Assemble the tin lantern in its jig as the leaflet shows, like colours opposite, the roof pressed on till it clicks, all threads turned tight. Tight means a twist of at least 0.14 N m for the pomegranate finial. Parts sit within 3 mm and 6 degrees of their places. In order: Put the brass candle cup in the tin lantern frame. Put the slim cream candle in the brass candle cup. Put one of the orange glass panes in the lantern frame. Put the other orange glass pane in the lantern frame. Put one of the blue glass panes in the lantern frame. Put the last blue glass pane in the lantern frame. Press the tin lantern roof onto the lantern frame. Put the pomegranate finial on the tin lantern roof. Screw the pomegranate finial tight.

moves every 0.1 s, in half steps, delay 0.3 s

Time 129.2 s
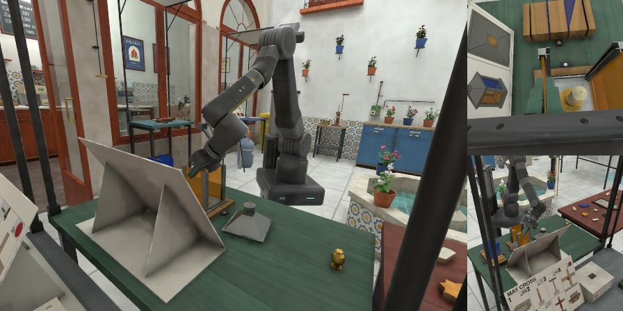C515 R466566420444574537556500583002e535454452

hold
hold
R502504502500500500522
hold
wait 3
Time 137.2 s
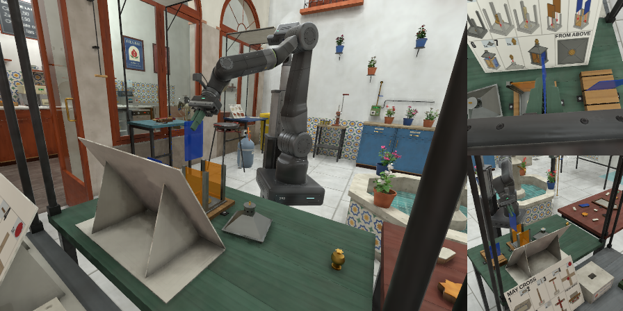C515 R464528432463575446418500557002e565440488

hold
hold
R500498498
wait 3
R504502501
R504508501502500500500
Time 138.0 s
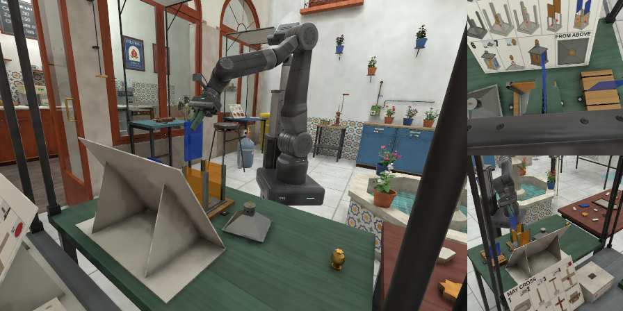C515 R464528432463575445418500557002e565440488

R502516498
R502524498
R502534500
R502542500
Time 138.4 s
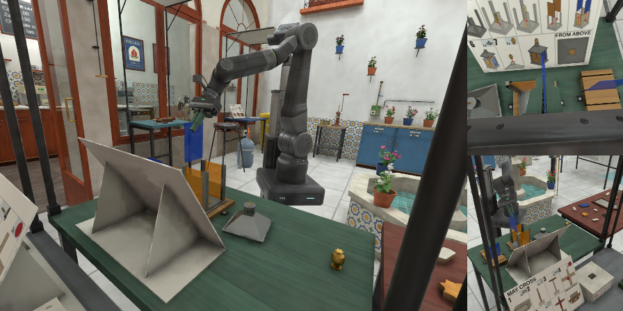C515 R464529432463575446418500557002e565440488

R502556500
R502570500
R502578500
R502578500
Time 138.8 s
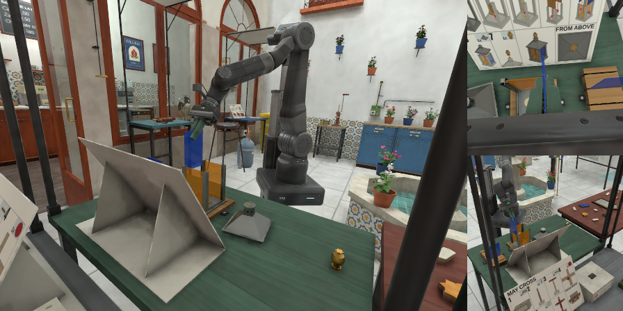C515 R464538432462575446418499557002e561440486

R502574500
R502568500
R502554500
R502536500
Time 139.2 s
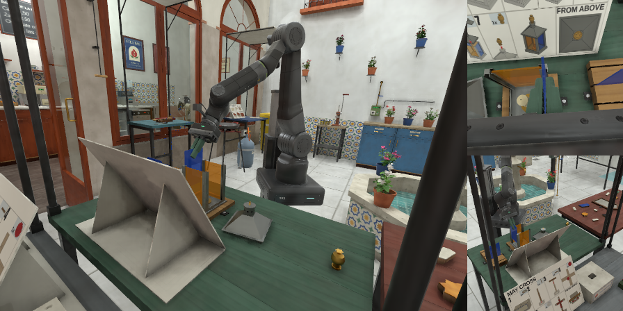C515 R464555432463575446418500557002e550442481

R504520501
R504512501
hold
hold
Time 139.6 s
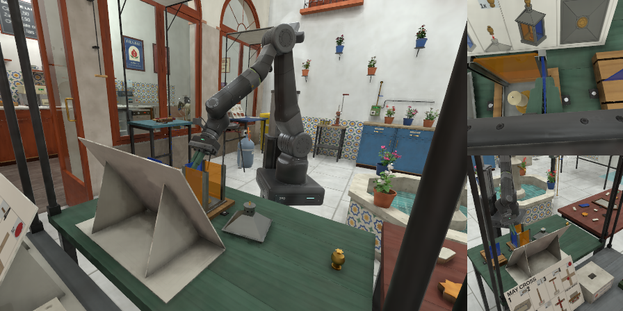C515 R464565432463575446418500557002e541445477

hold
R502504500500498500522
R502502500
R502502500500500500500
hold
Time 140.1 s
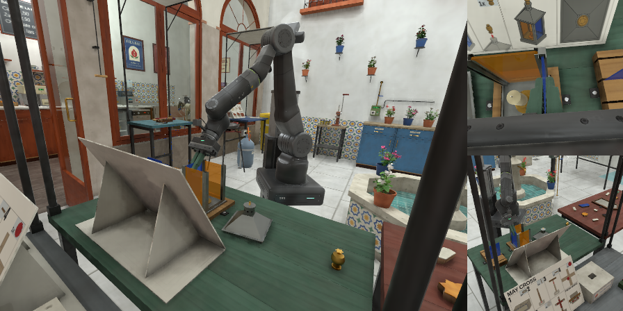C515 R464566432463575446417500557002e540445477

hold
hold
hold
hold
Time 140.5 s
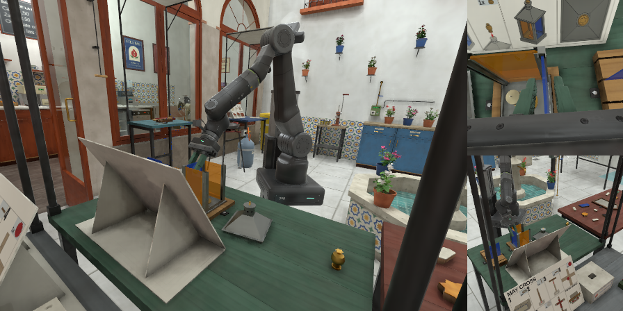C515 R464567432463576446417500556024e539446477

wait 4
R502486498
R502470500
R498450502495508505500
R491436502489518512506
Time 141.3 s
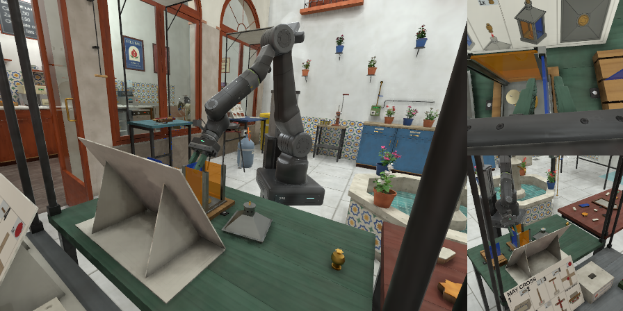C515 R464566432463576446417500556024e539445477

R483434505484530517500
R474442509481540523500
R465454514483544523500
R460464519484546519500
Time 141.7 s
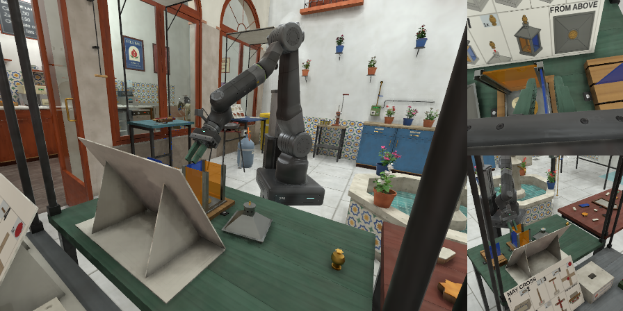C515 R462555432454570446423498564024e548443480

R453470521487548516500
R446476526490554510500
R446482526493556507500
R446490528496554501500
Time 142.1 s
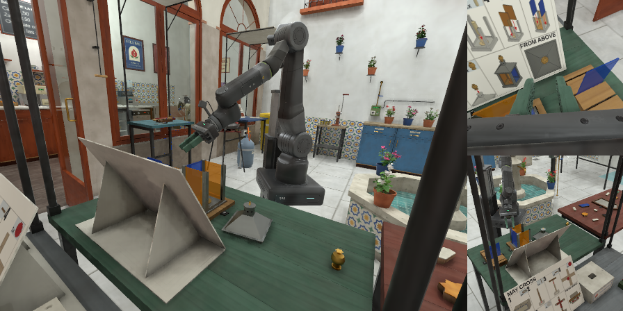C515 R454546436428555458449498586030e554441483

R450500529497554495500
R452506527496554491500
R456512526494554487500
R460518527495552485500
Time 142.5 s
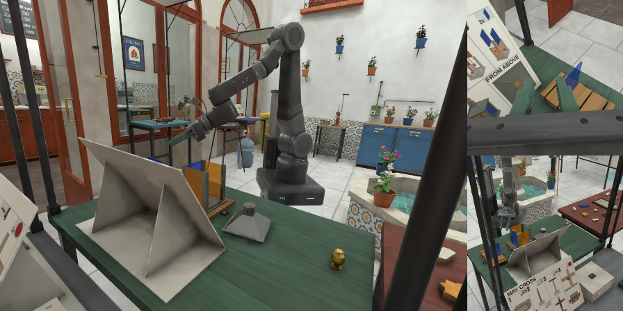C515 R442543442415551489488501599030e549442480

R465522524496548481500
R471524521494546478500
R476526518492540476500
R483528513494532478500
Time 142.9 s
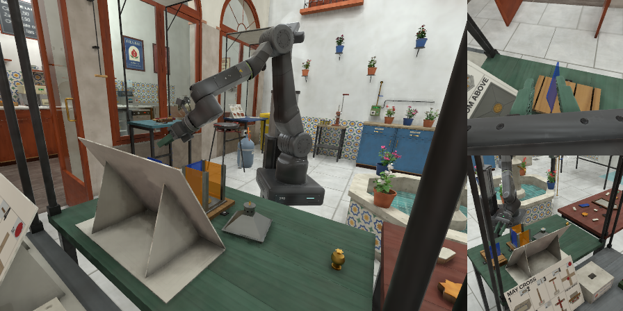C515 R433546447421559517523504597030e538446474

R488522508495520485500
R495514505498510491500
R499506504
R502502502500502500500
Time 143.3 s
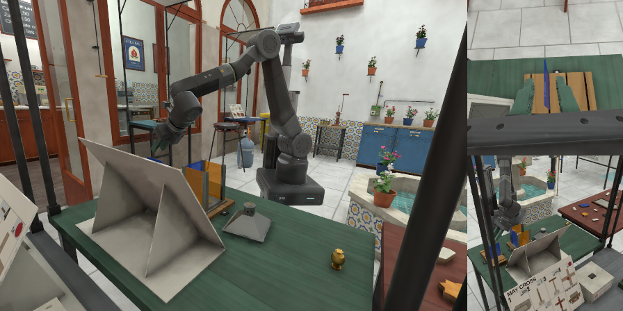C515 R427553451442573536553501585030e526452471

hold
hold
R498506500
R495514503
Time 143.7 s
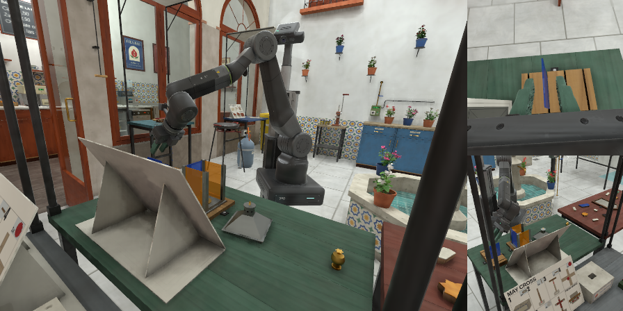C515 R427554452445575537556500583030e523454470

R491524506
R488534510
R486540509
R486542511
R488536510
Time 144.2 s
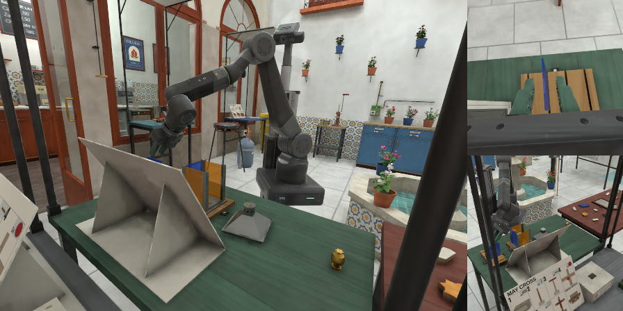C515 R425557452445575537556500583030e520455470

R492528509498500500470
R495518505
R498510502
hold
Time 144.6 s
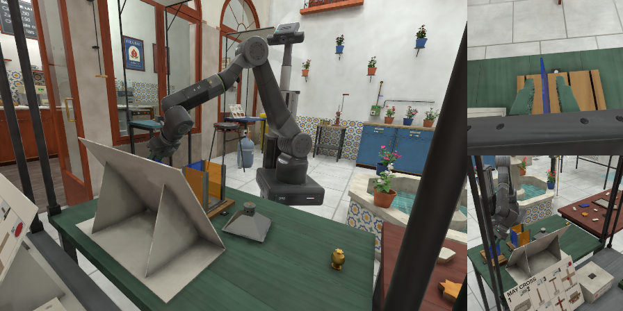C515 R422566455445575537556500583030e514459468

R502498500
hold
R502498500
hold
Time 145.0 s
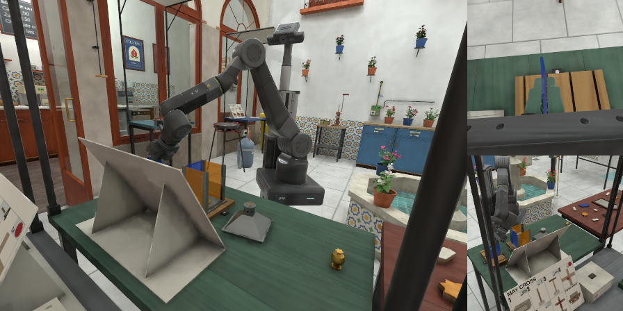C515 R421569455446575537556500583003e512460468

hold
R502492500
R502484500
R502468500
R502454500502498502500
R502440498502494509500
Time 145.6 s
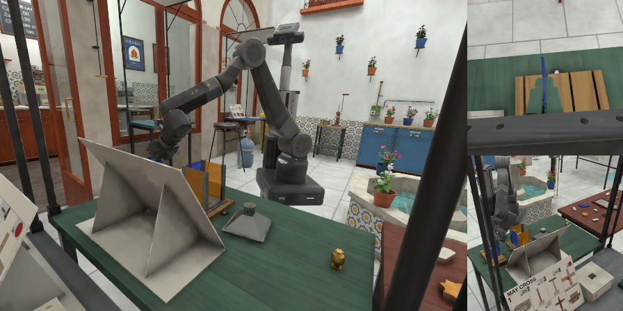C515 R421568455446575537556500583002e513460468

R505430497501490516500
R509426494501482527500
R516424489502474533500
R525424485501468535500
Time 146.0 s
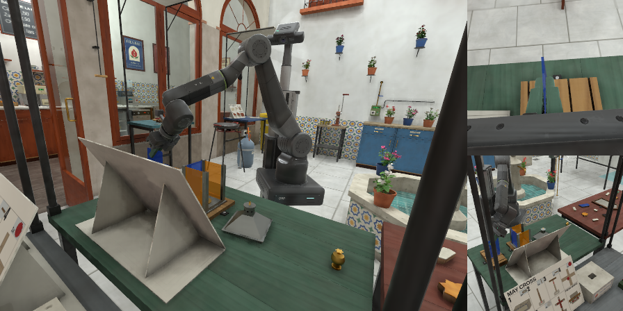C515 R421558455441573536553502584002e518457470

R535424478501462535500
R546428472500456533500
R555432468497454526500
R565438462496450520500
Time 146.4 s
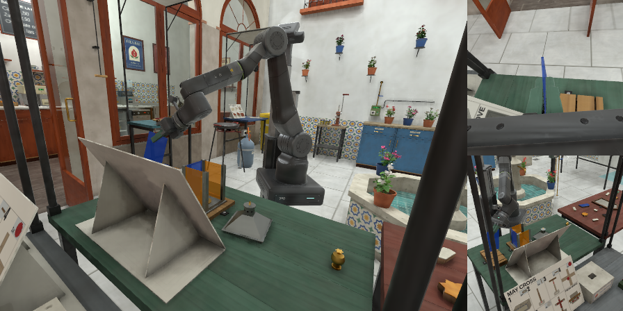C515 R425542452419555521533512594002e533448474

R569444460497450516500
R564458464498456510500
R555470468501462506500
R550474471501466504500
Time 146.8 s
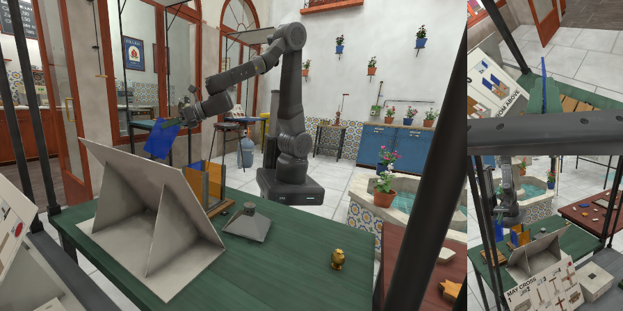C515 R437527445409539488495517598002e552442482

R562472465504462501500
R583470453509452498500
R590474448514448492500
R585484451518454489500
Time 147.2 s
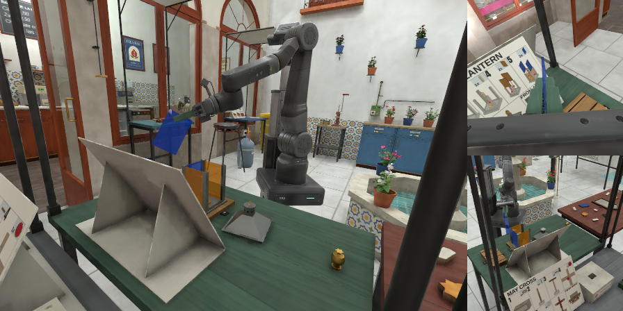C515 R449521438415536462466516593002e565440488

R576492456522460490500
R576508456529462487500
R580524455536462483500
R566540464536468481500
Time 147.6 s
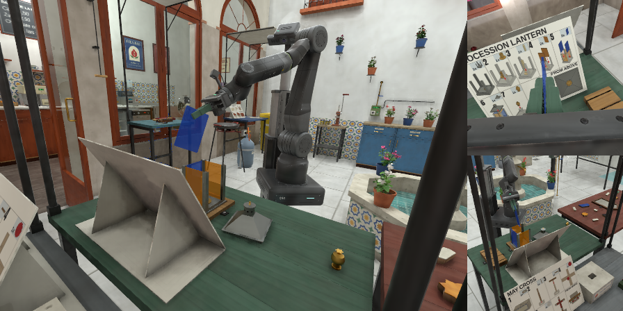C515 R468517427435546440436509576002e577439495

R545546478532478484500
R525540487522488490500
R514526492511494494500
R506512499505498497500
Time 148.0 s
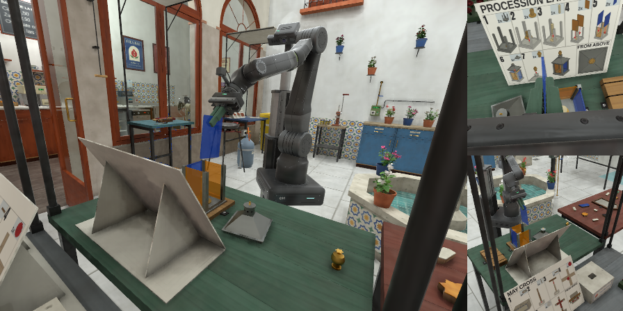C515 R482523419457569441420501560002e579440497

R502502500
hold
hold
R500502500
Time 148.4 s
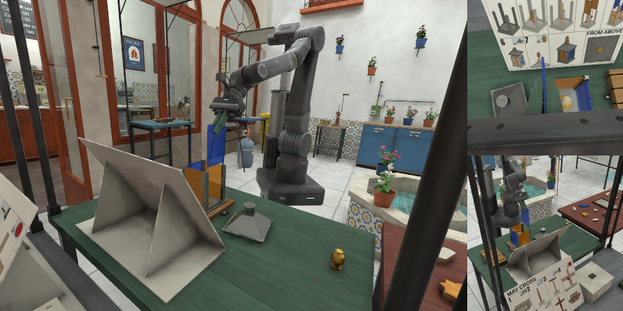C515 R485528418463575446417500556002e575439494

R500508498
R500516498
R500524500
R500534500
R502544500
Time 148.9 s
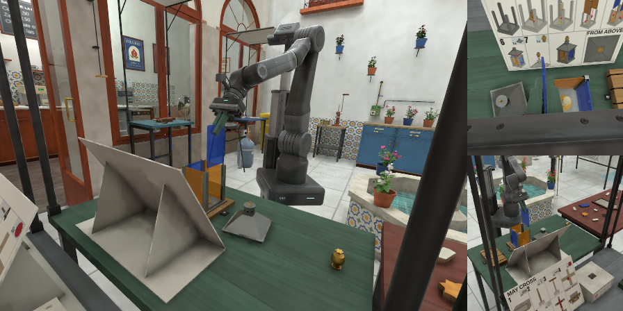C515 R485529418463575445417500556002e575439494

R502560498
R500572500
R500576500
R500574500
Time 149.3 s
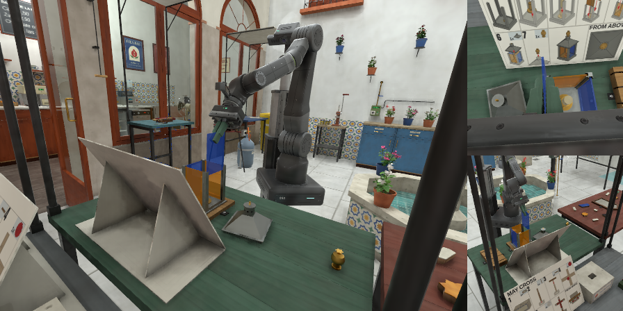C515 R485536418463575446417500556002e571439490

R500572498500498500500
R500568498
R500552500
R502536500
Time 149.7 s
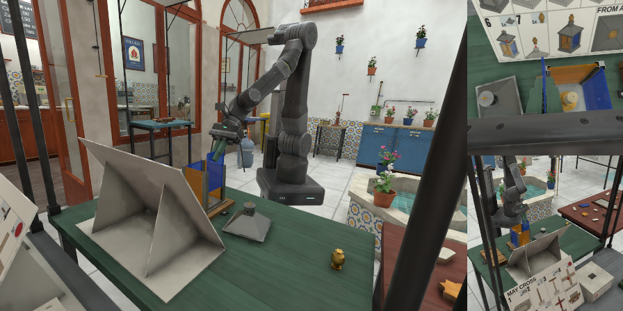C515 R485553418462575445417500557002e562440482

R502522500
R502512500
hold
hold
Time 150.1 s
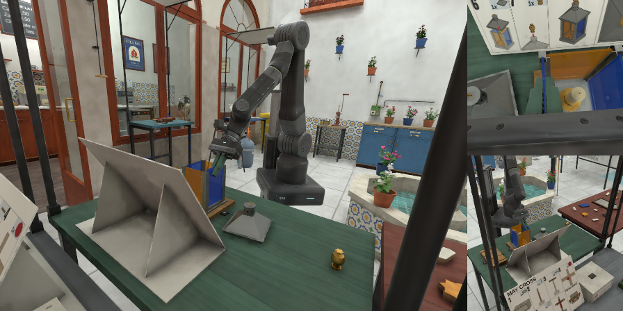C515 R484565418463575445417500556002e552442475

hold
R502500498500500500522
hold
hold
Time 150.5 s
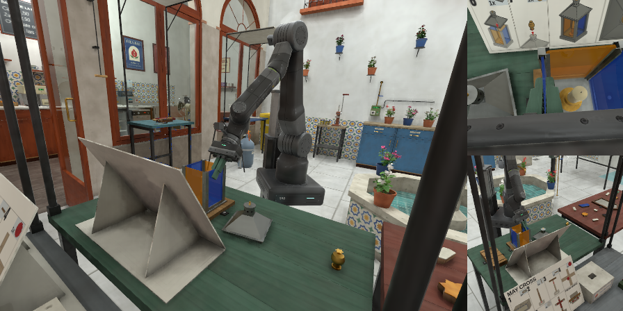C515 R484566418463575445417500556002e551443474

hold
R502498500
hold
hold
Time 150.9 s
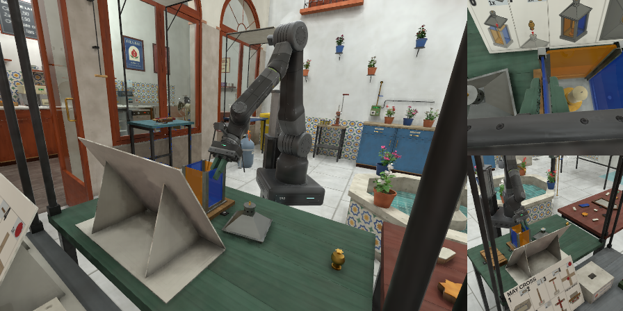C515 R484566418463575445417500556023e551443474

hold
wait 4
R502488500
R502474500
R509454498500494500500
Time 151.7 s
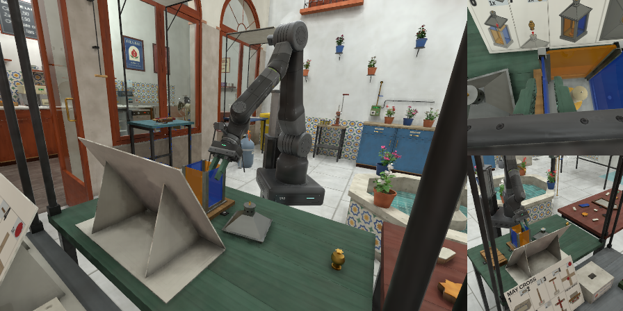C515 R484566418463575445417500556024e551443474

R517438495500486500536
R539434487502474500500
R561442477502462500500
R578464468500456500500
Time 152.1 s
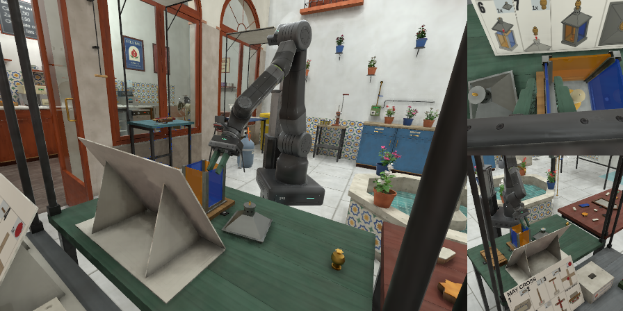C515 R485559417465575444415500553024e556442477

R585490462500454500500
R584518455502452498500
R576536456502454498500
R557544460500462498500
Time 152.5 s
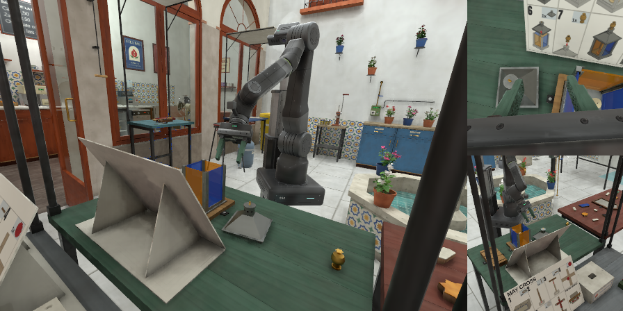C515 R499549412482576437404499527060e566440486

R539544469500470498500
R520532481500482500500
R510518492500492500500
R504508499
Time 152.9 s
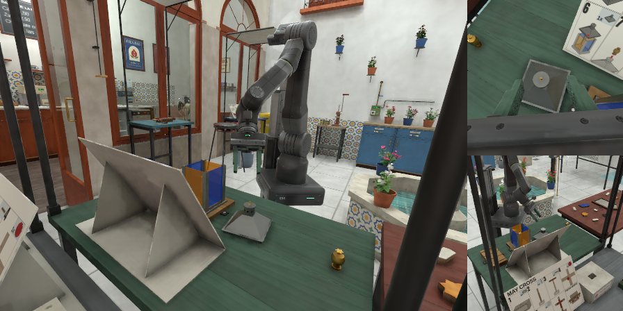C515 R513556403501577436400500497060e562440480

hold
hold
hold
R503508496
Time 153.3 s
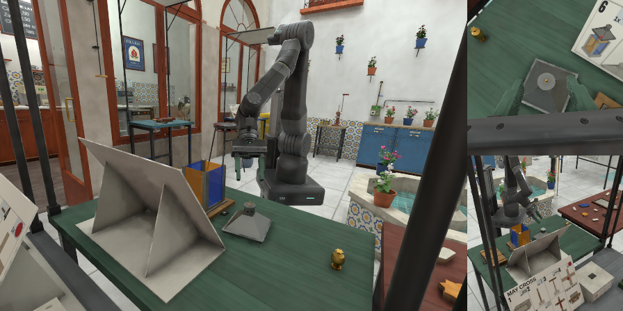C515 R515560402505577436400500491060e558441475

R502522492498498500500
R502540488
R503552486
R503562482
R503564482
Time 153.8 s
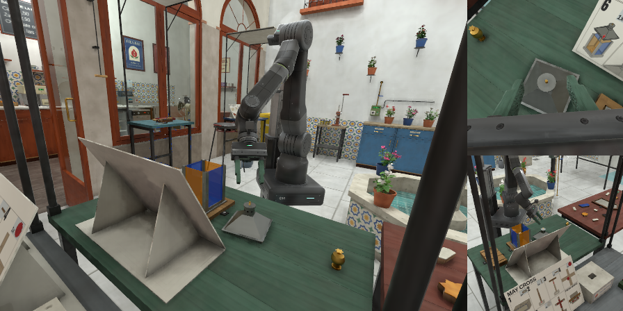C515 R515564400506576436400500490060e556442473

R503556484
R502544488500500500460
R501528494500500500460
R503516496500500500460
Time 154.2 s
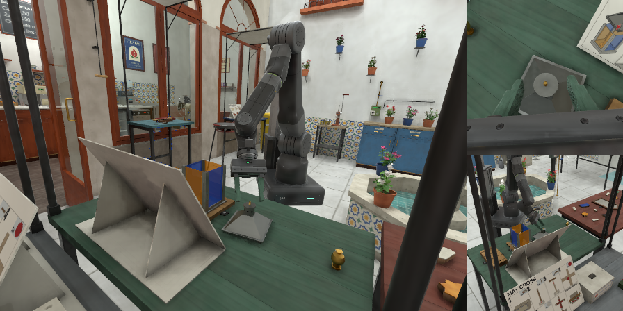C515 R515577396506576436400500490060e546447462

hold
R502500500500500500460
R502498502500500500463
hold
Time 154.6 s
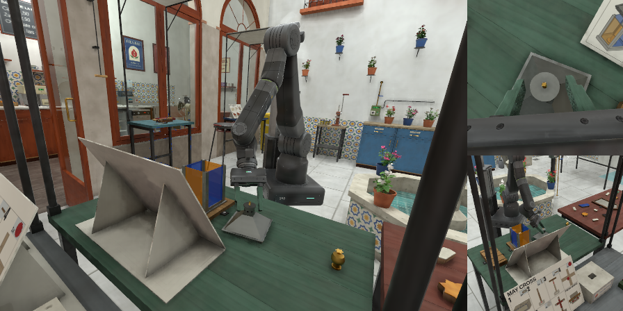C515 R516583395506577436400500490046e540451456

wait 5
R502492502
R502480502
R500454502500502500500
R497428504498504500500
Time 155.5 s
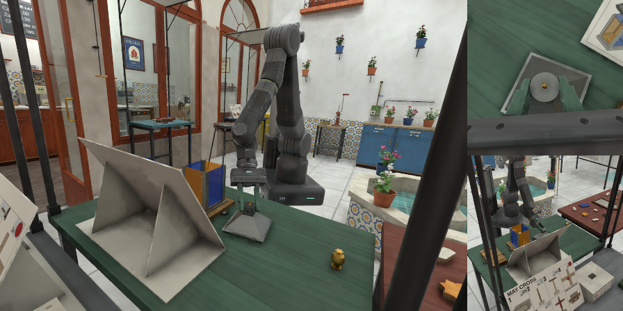C515 R516583395506577436400500490037e540451456

R490404508498506500500
R481390513500508500500
R474384519500508502500
R464388528500510502500
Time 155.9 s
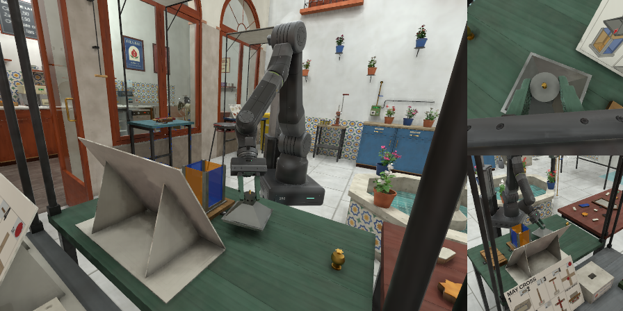C515 R515571396505576436400501492037e547446462

R450400537500510500500
R440414547500510500500
R427432559500510500500
R420448568500510500500
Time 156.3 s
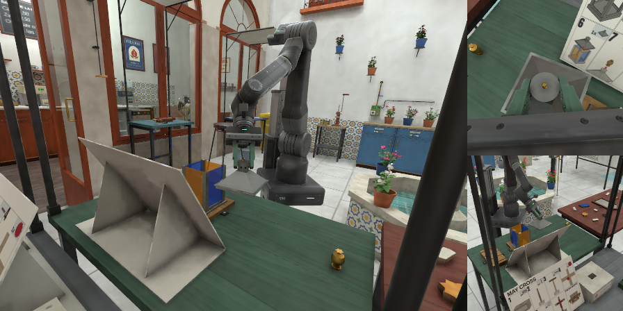C515 R508547401501576435400500499037e562440480

R413472571500510502500
R413496571500508502500
R427518561500508500500
R446532547
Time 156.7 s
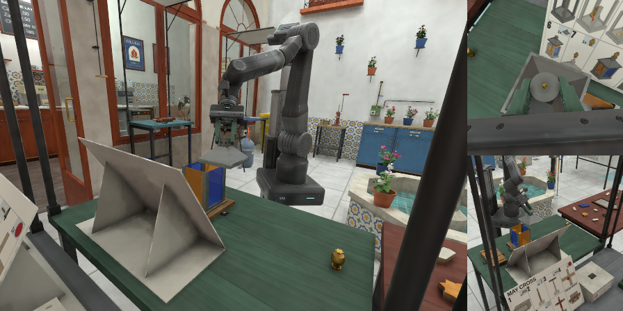C515 R492533414496576436400500506037e566440487

R470530527500504500500
R488520512
R499508504
hold
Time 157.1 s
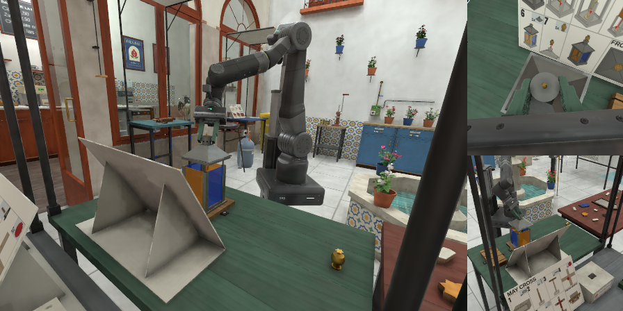C515 R477538426493576436401501511037e558440485

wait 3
R502500498
hold
hold
R502498500
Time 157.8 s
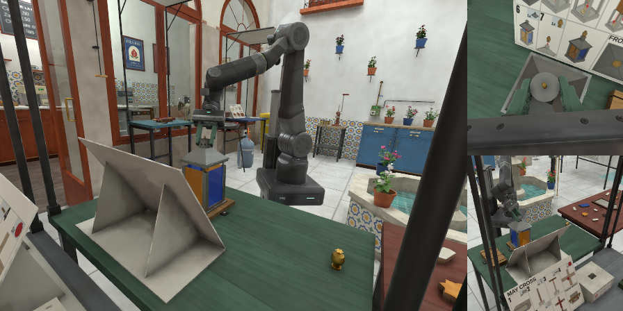C515 R476540427493576436401500512037e555441484

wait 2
R502502500
R502506498502500502500
R502510498
R502514498502498500500
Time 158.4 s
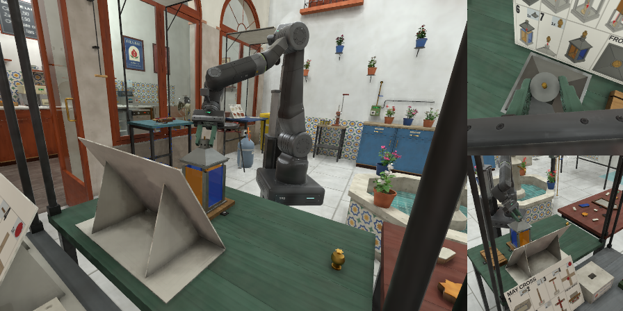C515 R476540426493576436401500512037e555441484

R502516500
R502514500
R502508500
R502504500
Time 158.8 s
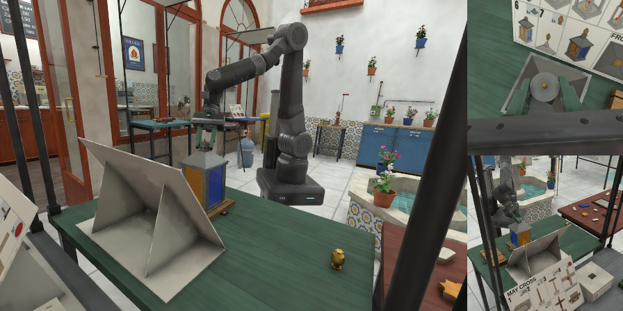C515 R476543426493577437401500511037e553441483

R502502500
hold
hold
R502502500
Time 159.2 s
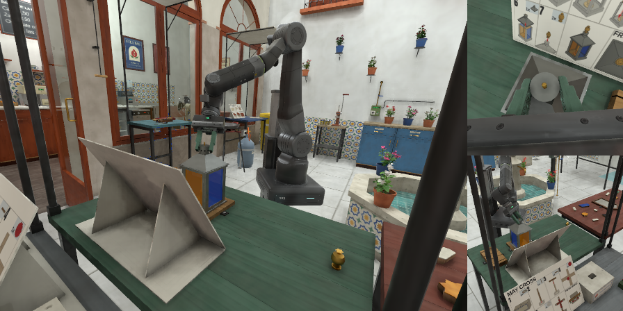C515 R476545426493577437401500511037e552442482

R502506498
R501510496
R501516494
R501520494
R501524494
hold
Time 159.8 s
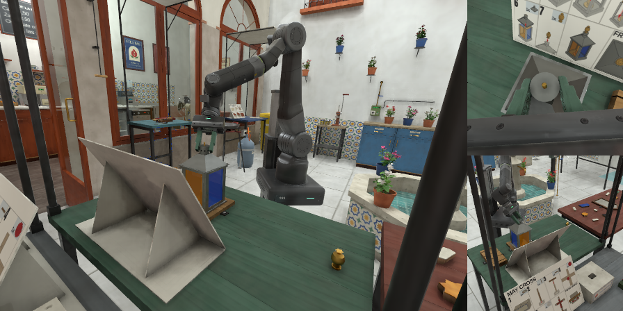C515 R476545426493577436401500511037e551442482

R501520494
R501512496
R500504498
R502500500
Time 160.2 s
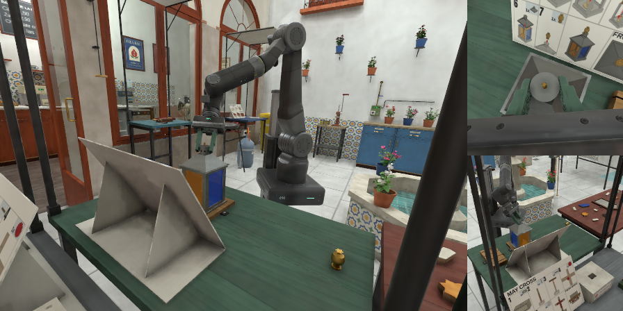C515 R476545426492576436401499511037e551442482

R502496500
R502494500
R502492500
hold
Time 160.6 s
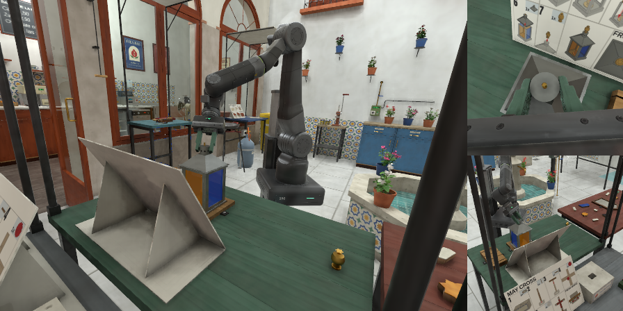C515 R476545426492577437401499511037e552442482

R502492500
hold
hold
R502496500498500500521
